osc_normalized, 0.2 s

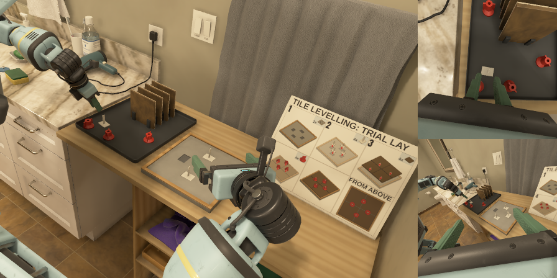R 541 -314 324, 23 92 -31, 97 -26 -4, 110. L 442 350 95, 41 12 -90, 28 -96 0, 27. Base. Camera 202 -719 752, 47 66 -59, 85 -50 13

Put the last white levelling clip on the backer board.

[0.000, 0.000, 0.000, 0.000, 0.000, 0.000, -1.00, 0.034, -0.003, -0.101, 0.001, 0.003, 0.021, 0.54, 0.000, 0.000, 0.000]
